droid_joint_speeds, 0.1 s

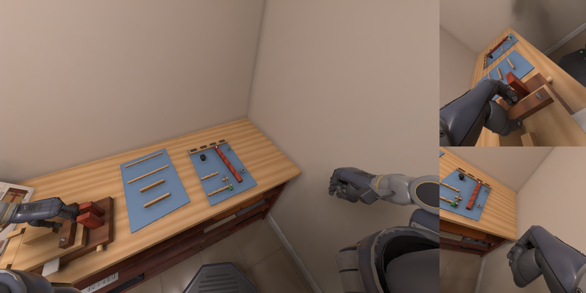R joints 107 42 -53 129 65 -105 -7, 304 -389 262, -1 0 -100, 100 1 -1, 0, tips 21 44 80, 17 48 124, 6 44 75, -10 40 66, -22 38 59. L joints 87 66 -74 48 99 -98 -108, 345 552 114, 2 -4 -100, -39 92 -4, 34, tips 15 -23 125, 24 -71 126, 6 -72 126, -10 -43 56, -22 -42 51. Torso joints 690. Base. Camera 113 -6 703, 70 -6 -72, -9 -100 0

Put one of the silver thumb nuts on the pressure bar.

[-0.03, 0.05, 0.04, 0.00, 0.05, -0.02, 0.05, 1.00, 0.000, 0.000, 0.000, 0.000, 0.000, 0.000, 0.000, 0.000, 0.000, 0.000, 0.000, 0.000, 0.000, 0.000, 0.000, 0.21, 0.19, 0.12, 0.60, 0.18, -0.09, 0.68, 0.63, 0.000, 0.000, 0.000, 0.000, 0.000, 0.000, 0.000, 0.000, 0.000, 0.000, 0.007, 0.022, 0.005, 0.011, 0.016, -0.013, 0.000, 0.000, 0.00]
